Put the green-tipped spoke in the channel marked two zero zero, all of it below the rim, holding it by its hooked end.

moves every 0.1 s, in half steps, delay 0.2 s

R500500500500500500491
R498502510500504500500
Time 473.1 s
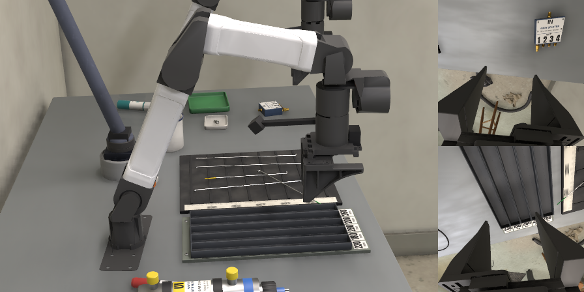C524 R537654544496600501506499600075 L547653691497600500506500600075

R496506527500512500490
R489512556498524498500
R484516590496536499492
R479518613495544497500
R480522620495548497491
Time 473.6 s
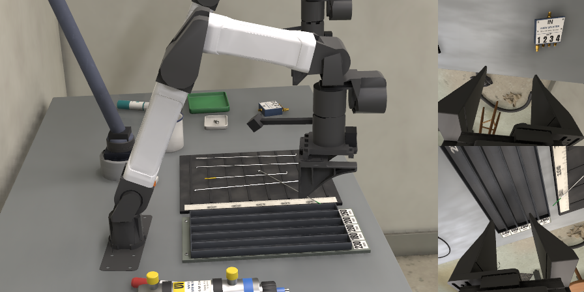C524 R536656550496600500516500599049 L547653691497600500506500600075

R478524621495550497500
R478528621496550499491
R476530619496550499500
R476532619495550497491
R479536611495546497500
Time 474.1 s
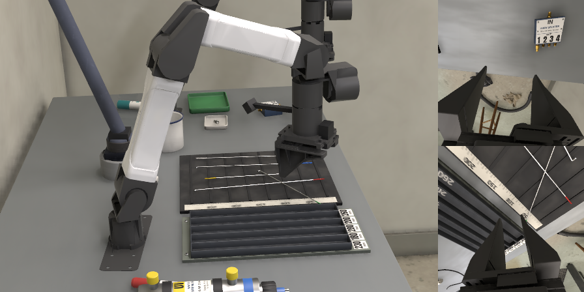C524 R531663579497600498553503585031 L547653691497600500506500600075

R481540596496542499500
R485540573496534501500
R487532549496524501500
R492522528
R496512511498506500500
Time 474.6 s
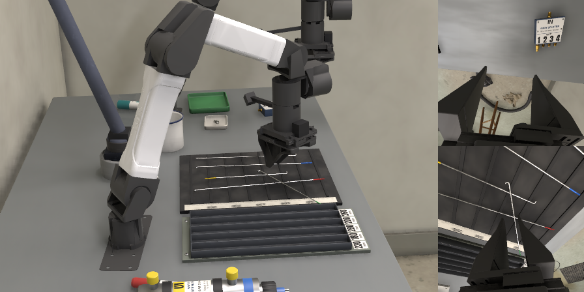C524 R527670601498600497578504562022 L547653691497600500506500600075

hold
R500506500
R500506500498500500488
R502512498
R503522495500500502500
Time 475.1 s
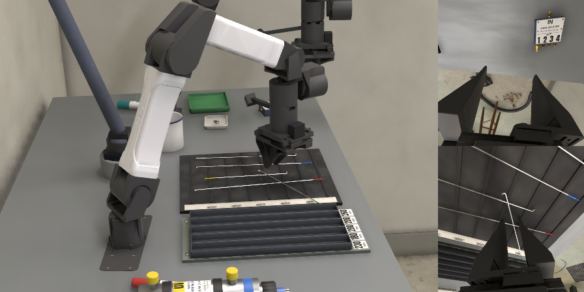C524 R526672604498600496580504559015 L547653691497600500506500600075

R501532496
R501536494
R501532496
R500524498
R500516498
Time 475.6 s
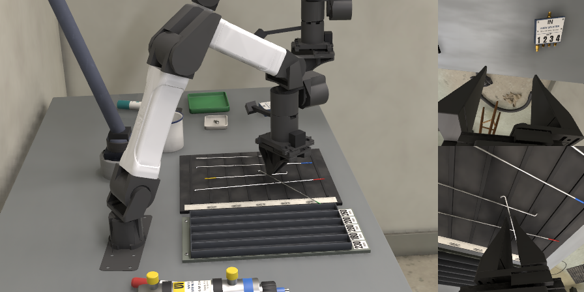C524 R526677603498600496580504559010 L547653691497600500506500600075

hold
hold
R500506498498500502490
hold
hold
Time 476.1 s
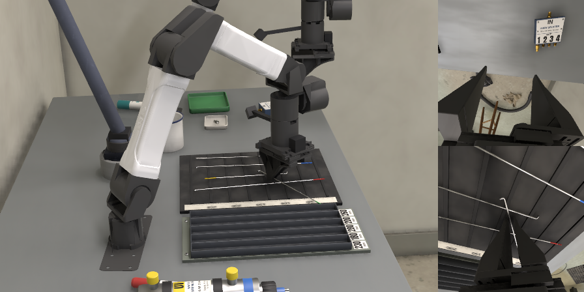C524 R527679603498600496580504559010 L547653691497600500506500600075

R500504500
hold
R502494498498500500500
R502480498496500499500
R501464496
R502450498
R502452502
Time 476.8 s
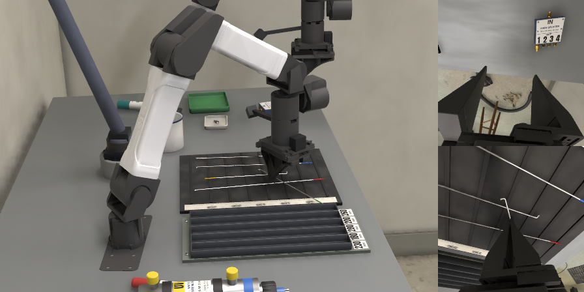C524 R526677603497600495580505559001 L547653691497600500506500600075

R501468504
R500486500499500496500
hold
hold
R497494492500496500500
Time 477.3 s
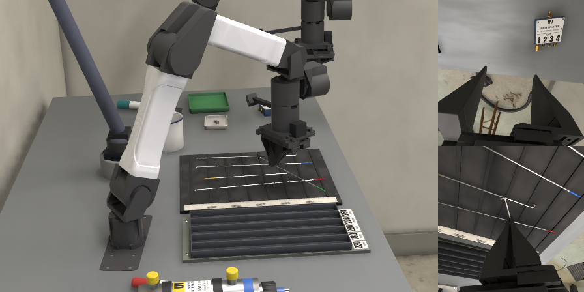C524 R527671603498600494580505559001 L547653691497600500506500600075

R493490479500488500500
R483486456502474502500
R473484429502460502500
R468486410503450504500
R463488405503444504500
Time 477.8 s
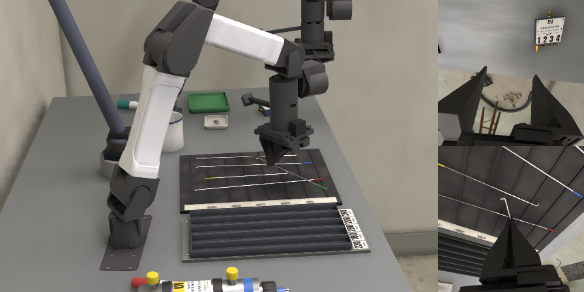C524 R525669599498600495575505566001 L547653691497600500506500600075

R465494404505444503500
R463500405505444503500
R463506405505444503500
R463512405505444503500
R464516412505448503500
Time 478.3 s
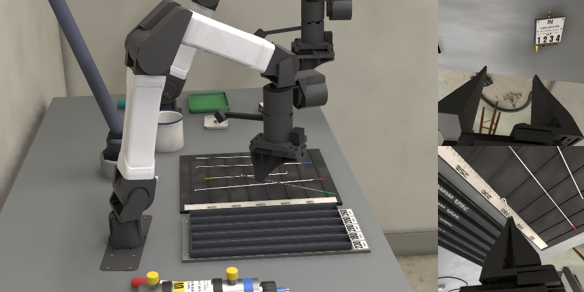C524 R517668577497600496541505591001 L547653691497600500506500600075

R468518422505454503500
R474516439502462502500
R483512458502474500500
R490508477502486500500
hold
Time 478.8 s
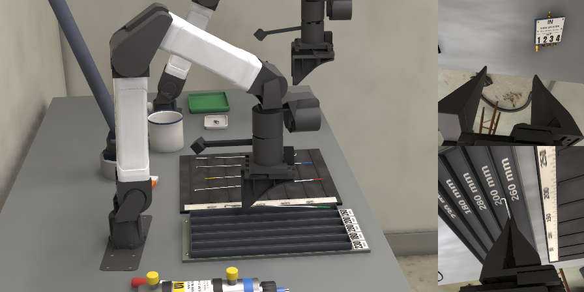C524 R509672557496600497500503600001 L547653691497600500506500600075

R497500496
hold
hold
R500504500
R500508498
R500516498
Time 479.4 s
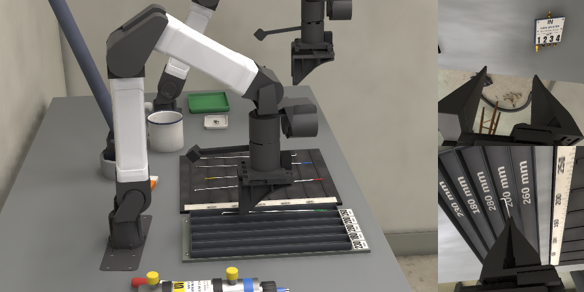C524 R508672555496600497496503600001 L547653691497600500506500600075

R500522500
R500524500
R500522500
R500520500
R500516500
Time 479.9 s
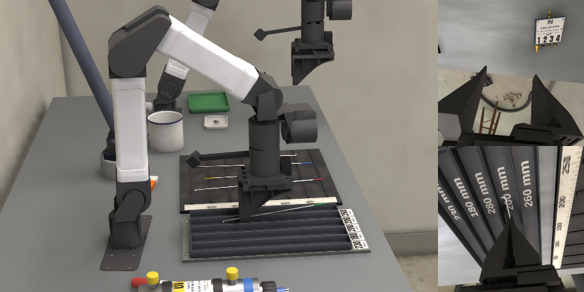C524 R508676554496600497496503600001 L547653691497600500506500600075

hold
hold
R498508498501498508500
R498508500500498516500
R498506500499498522500
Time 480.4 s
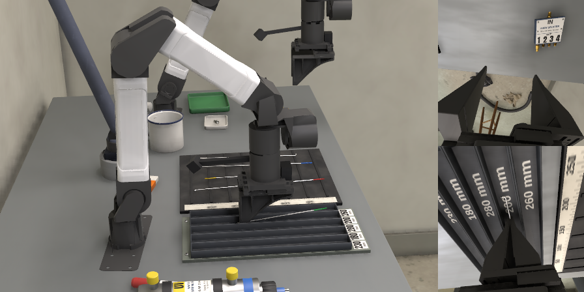C524 R509678554496600497496503600001 L547653691497600500506500600075

R498506500499500522500
R498506500499500518500
R498508500500498512500
hold
R498510500501500504500
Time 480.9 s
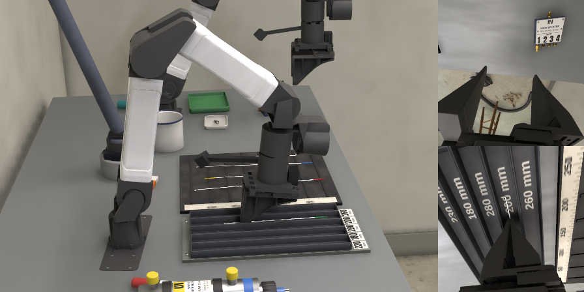C524 R508677555482598496495503600001 L547653691497600500506500600075

hold
hold
R498510500500500502510
R498510500500500502509
hold
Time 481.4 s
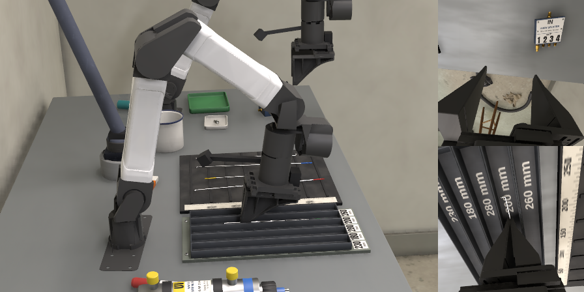C524 R508677555481598496494503600001 L547653691497600500506500600075

hold
R496502503
R498488502
R499462504
R503434504
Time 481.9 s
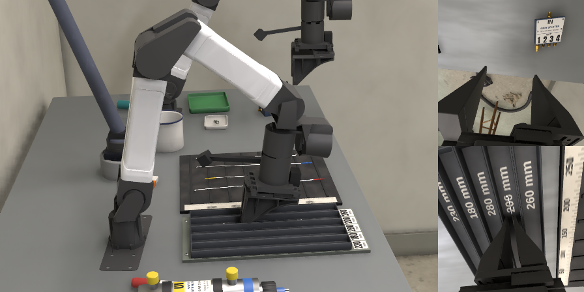C524 R508677554481598495494503600009 L547653691497600500506500600075

R505414503
R503412504
R500426502502500500531
R496446503
R498466500
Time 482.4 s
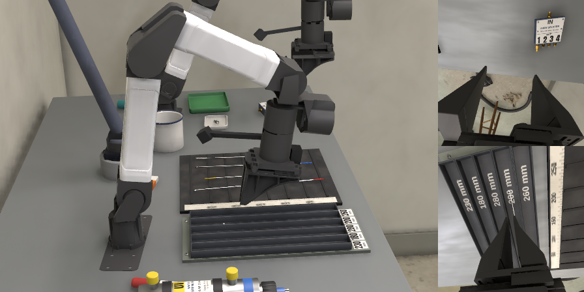C524 R509663554480598496494503600009 L547653691497600500506500600075

R498482502
hold
hold
hold
hold
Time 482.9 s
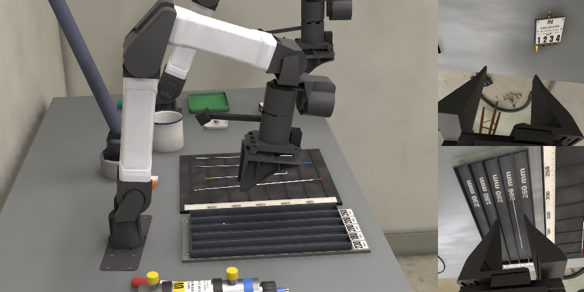C524 R508656554479598495494503600040 L547653691497600500506500600075

hold
hold
hold
hold
hold
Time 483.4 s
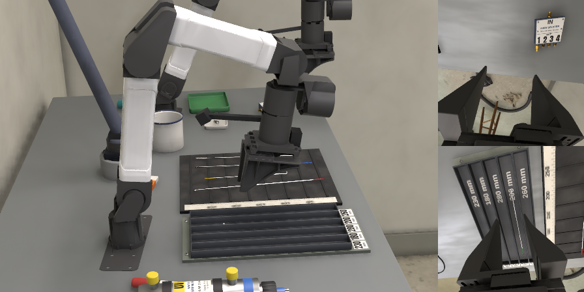C524 R508656554479598495494503600040 L547653691497600500506500600075

hold
hold
hold
hold
hold
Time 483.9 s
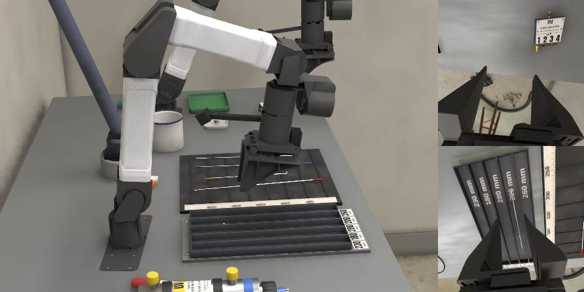C524 R508656554479598495494503600040 L547653691497600500506500600075

done
